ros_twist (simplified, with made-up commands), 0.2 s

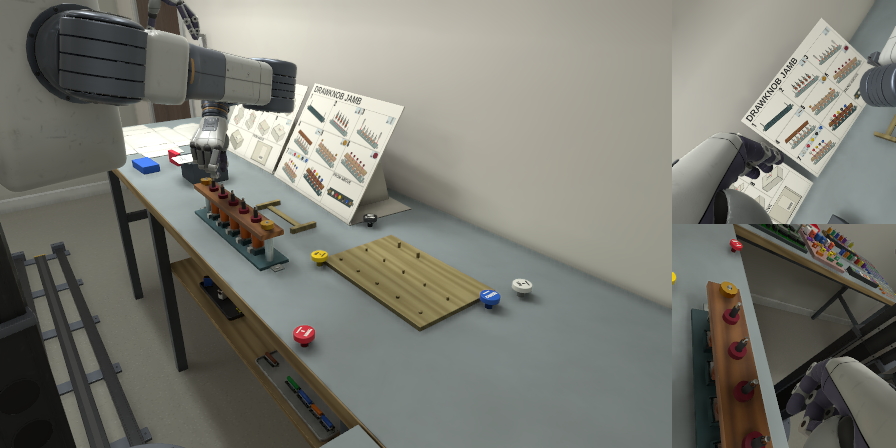R 412 76 134, -1 -1 -100, -78 -63 1, 19, tips 17 23 107, 17 71 108, 7 44 74, -10 41 64, -22 40 58. L 511 377 432, 0 0 -100, -77 64 0, 96, tips 15 12 123, 21 -106 124, 4 -106 125, -13 -107 122, -28 -104 102. Base. Camera -201 -862 509, 67 61 -42, 68 -74 -1

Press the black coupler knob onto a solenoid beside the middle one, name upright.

right_twist: {linear: {x: 0.000, y: 0.000, z: 0.035}, angular: {x: 0.00, y: 0.00, z: 0.00}}
right_gripper: {position: 0.019}
right_thumb: {thumb_x: 0.000, thumb_y: 0.000, thumb_z: 0.000}
right_index: {index_x: 0.000, index_y: 0.000, index_z: 0.000}
right_middle: {middle_x: 0.000, middle_y: 0.000, middle_z: 0.000}
right_ring: {ring_x: 0.000, ring_y: -0.002, ring_z: 0.005}
right_little: {little_x: 0.000, little_y: 0.000, little_z: 0.000}
left_twist: {linear: {x: 0.000, y: 0.000, z: 0.000}, angular: {x: 0.00, y: 0.00, z: 0.00}}
left_gripper: {position: 0.096}
left_thumb: {thumb_x: 0.000, thumb_y: 0.000, thumb_z: 0.000}
left_index: {index_x: 0.000, index_y: 0.000, index_z: 0.000}
left_middle: {middle_x: 0.000, middle_y: 0.000, middle_z: 0.000}
left_ring: {ring_x: 0.000, ring_y: 0.000, ring_z: 0.000}
left_little: {little_x: 0.000, little_y: 0.000, little_z: 0.000}
cmd_vel: {linear: {x: 0.000, y: 0.000}, angular: {z: 0.00}}
